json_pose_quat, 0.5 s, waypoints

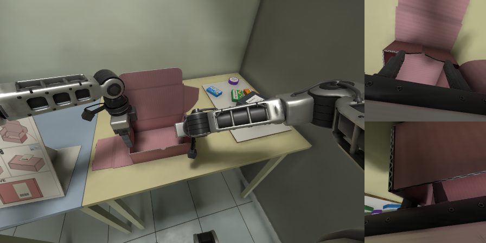R 497 -100 33, 59 3 -80, -5 100 0, 26. L 479 113 77, 0 0 -100, 100 4 0, 78. Base. Head -10 47. Camera 115 -15 502, 67 -12 -73, -18 -98 0
{"right": {"position": [0.497, -0.100, 0.033], "rotation": [0.312, -0.021, 0.950, 0.009], "gripper": 0.026}, "left": {"position": [0.479, 0.113, 0.077], "rotation": [0.002, 0.692, 0.722, 0.000], "gripper": 0.078}, "base": [0.000, 0.000, 0.000], "head": [-0.177, 0.821]}

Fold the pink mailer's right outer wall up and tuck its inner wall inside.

{"right": {"position": [0.498, -0.111, 0.031], "rotation": [0.308, -0.021, 0.951, 0.006], "gripper": 0.011}, "left": {"position": [0.478, 0.115, 0.064], "rotation": [-0.008, 0.692, 0.721, -0.008], "gripper": 0.079}, "head": [-0.178, 0.820]}
